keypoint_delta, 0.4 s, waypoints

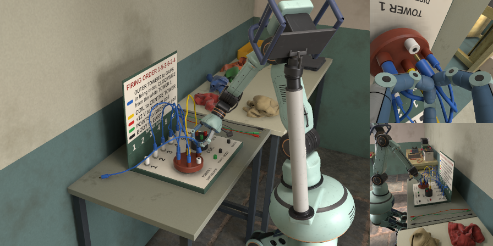R 59 901 1508, -54 71 -45, -46 -70 -55, 2, tips 0 -5 129, 10 5 134, -10 3 134. Base. Camera 1048, 0 47 89, 100 0 0

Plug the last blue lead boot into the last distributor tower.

R500500500498497498502503503t500508495i482490484m519492484 B500500500
